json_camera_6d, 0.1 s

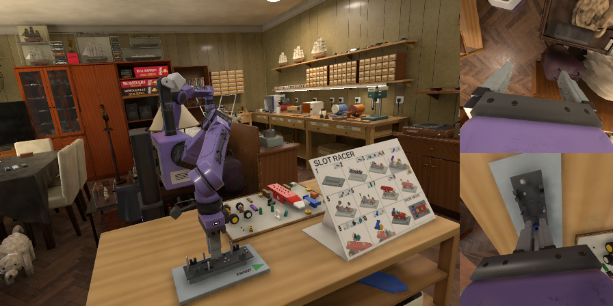R -42 267 682, 9 97 24, -36 -19 91, 15. L -136 -233 1830, 9 97 24, -39 -19 90, 94. Base. Camera 492, -9 -97 -24
{"right": {"position": [-0.042, 0.267, 0.682], "rotation": [-0.929, 0.165, -0.331, -0.359, -0.193, 0.913], "gripper": 0.015}, "left": {"position": [-0.136, -0.233, 1.830], "rotation": [-0.915, 0.177, -0.363, -0.394, -0.188, 0.900], "gripper": 0.094}, "base": [0.000, 0.000, 0.000]}

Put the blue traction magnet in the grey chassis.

{"right": {"position": [-0.041, 0.271, 0.682], "rotation": [-0.929, 0.166, -0.331, -0.359, -0.193, 0.913], "gripper": 0.011}, "left": {"position": [-0.136, -0.233, 1.830], "rotation": [-0.915, 0.177, -0.363, -0.394, -0.188, 0.900], "gripper": 0.094}, "base": [0.000, 0.000, 0.000]}
